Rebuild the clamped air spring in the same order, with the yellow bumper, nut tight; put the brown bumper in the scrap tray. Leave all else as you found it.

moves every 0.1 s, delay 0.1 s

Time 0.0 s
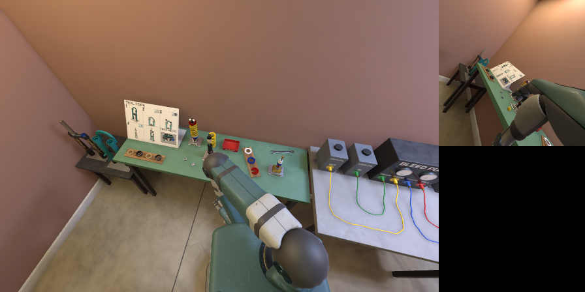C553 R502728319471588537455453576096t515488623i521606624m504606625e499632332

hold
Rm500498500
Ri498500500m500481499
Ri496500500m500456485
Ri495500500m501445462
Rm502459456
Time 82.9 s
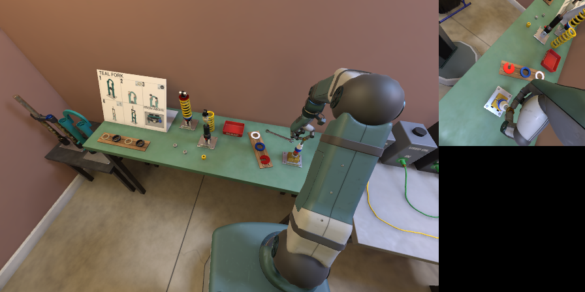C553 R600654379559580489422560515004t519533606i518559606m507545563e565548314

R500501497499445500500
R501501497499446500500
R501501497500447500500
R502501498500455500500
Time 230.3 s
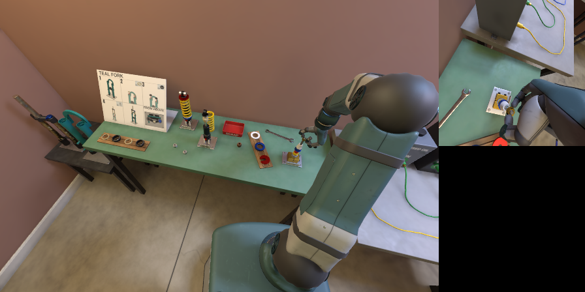C553 R597655379447580529570560461010t517529607i518564608m506543573e569545308

R501500502500450500500
R501500503501450500500
R500500502501450500500
R500500502500448500500
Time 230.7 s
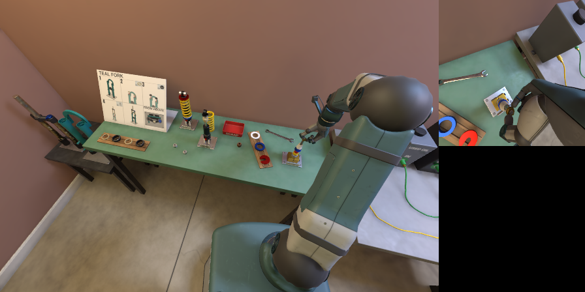C553 R598655378442580486578560519010t517529607i518564608m506543574e571548311

R500500503500447500500
R499500503500447500500
R499500502500447500500
R499500502500447500500
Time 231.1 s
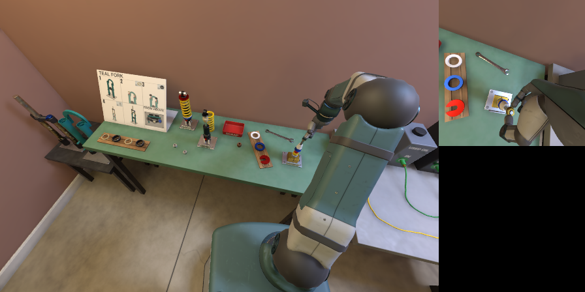C553 R598655377469580449542560568010t517529607i518564608m506543574e571551315

R498500501500452500500
R498500501500460500500
R499500500500474500500
R500500500500489500500
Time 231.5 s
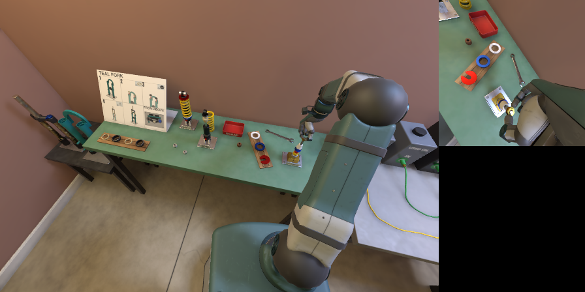C553 R599655378506580440492560580010t517529607i518564608m506543574e570552317

hold
hold
Rt500502500i500499500
Rt500505500i500495500
hold
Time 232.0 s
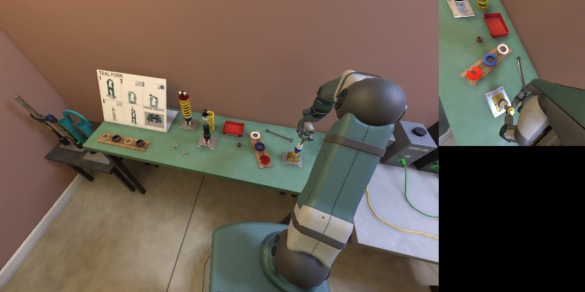C553 R599655378509580441488560579008t517531607i518563608m506543574e570552317

Rt500504500i501495500
Rt500498499i500499499
Rt501501498i501496498m500500499
Rt501505496i501494496m500500497
Rt501507497i502492496
Rm500500497
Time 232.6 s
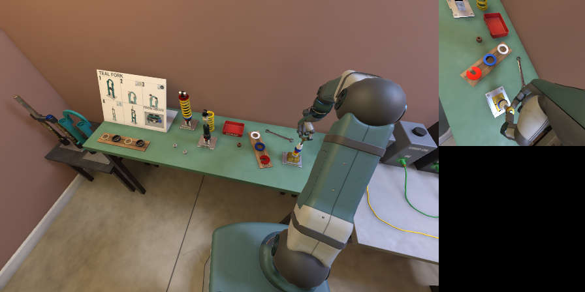C553 R599655378509580441488560579004t518533606i518559607m506543572e570552317

Rt500508497i501492497m500500497
Rm500500497
R500500498500509500500m500500497
R501500498500523500500t501508496i501493498m500500497
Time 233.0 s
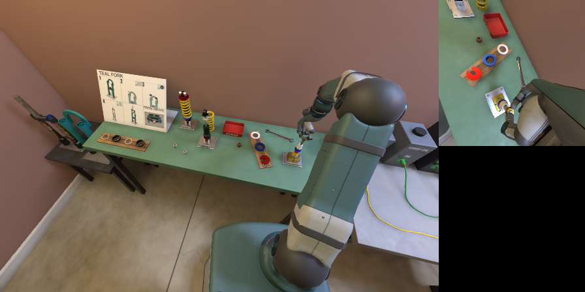C553 R599655378508580441489560579003t517533606i518559607m506543569e570552316

R502501498500538500500
R502501497500550500500m500500497
R502501496500556500500
R501501496500557500500
